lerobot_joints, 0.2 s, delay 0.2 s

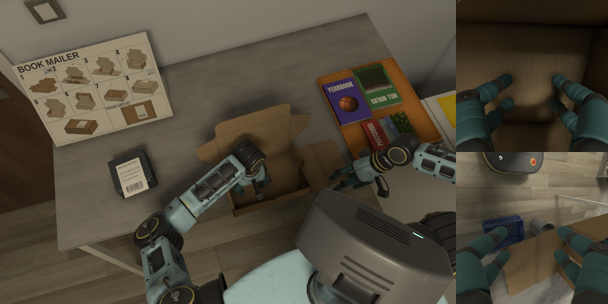R joints -9 76 -22 121 85 -53 -65, 341 -243 921, 8 47 -88, -4 88 47, 63, tips 18 -39 131, 19 40 131, -19 39 131, -19 -39 131. L joints 46 18 -71 91 46 -92 -22, 428 29 898, 5 1 -100, -5 100 0, 49, tips 18 33 131, 19 -33 131, -19 -33 131, -19 33 131. Torso joints 812. Base. Camera 22 112 1977, 44 -4 -90, -26 -96 -9
{"right_j1.pos": -9.3, "right_j2.pos": 76.1, "right_j3.pos": -21.9, "right_j4.pos": 121.1, "right_j5.pos": 85.0, "right_j6.pos": -52.5, "right_j7.pos": -65.1, "right_grip.pos": 56, "right_thumb_x.pos": 18.3, "right_thumb_y.pos": -39.1, "right_thumb_z.pos": 131.1, "right_index_x.pos": 18.6, "right_index_y.pos": 40.0, "right_index_z.pos": 130.8, "right_middle_x.pos": -18.6, "right_middle_y.pos": 39.1, "right_middle_z.pos": 130.8, "right_ring_x.pos": -18.6, "right_ring_y.pos": -39.2, "right_ring_z.pos": 130.8, "left_j1.pos": 46.3, "left_j2.pos": 17.8, "left_j3.pos": -70.8, "left_j4.pos": 90.7, "left_j5.pos": 46.4, "left_j6.pos": -91.9, "left_j7.pos": -22.4, "left_grip.pos": 44, "left_thumb_x.pos": 18.5, "left_thumb_y.pos": 32.8, "left_thumb_z.pos": 131.2, "left_index_x.pos": 18.6, "left_index_y.pos": -32.7, "left_index_z.pos": 130.9, "left_middle_x.pos": -18.6, "left_middle_y.pos": -33.3, "left_middle_z.pos": 130.9, "left_ring_x.pos": -18.6, "left_ring_y.pos": 32.7, "left_ring_z.pos": 131.1, "t1.pos": 812.5, "forward.pos": 0.0, "left.pos": 0.0, "turn_left.pos": 0.0}

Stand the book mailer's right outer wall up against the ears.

{"right_j1.pos": -27.5, "right_j2.pos": 77.0, "right_j3.pos": -15.6, "right_j4.pos": 99.7, "right_j5.pos": 137.8, "right_j6.pos": -47.9, "right_j7.pos": -118.5, "right_grip.pos": 56, "right_thumb_x.pos": 18.4, "right_thumb_y.pos": -39.0, "right_thumb_z.pos": 131.1, "right_index_x.pos": 18.6, "right_index_y.pos": 39.1, "right_index_z.pos": 130.8, "right_middle_x.pos": -18.6, "right_middle_y.pos": 39.2, "right_middle_z.pos": 130.8, "right_ring_x.pos": -18.6, "right_ring_y.pos": -39.1, "right_ring_z.pos": 130.7, "left_j1.pos": 45.5, "left_j2.pos": 17.7, "left_j3.pos": -72.0, "left_j4.pos": 89.9, "left_j5.pos": 44.7, "left_j6.pos": -89.7, "left_j7.pos": -22.3, "left_grip.pos": 54, "left_thumb_x.pos": 17.6, "left_thumb_y.pos": 31.1, "left_thumb_z.pos": 131.8, "left_index_x.pos": 18.6, "left_index_y.pos": -44.9, "left_index_z.pos": 132.2, "left_middle_x.pos": -18.6, "left_middle_y.pos": -33.5, "left_middle_z.pos": 130.9, "left_ring_x.pos": -18.6, "left_ring_y.pos": 33.1, "left_ring_z.pos": 131.1, "t1.pos": 811.3, "forward.pos": 0.0, "left.pos": 0.0, "turn_left.pos": 0.0}
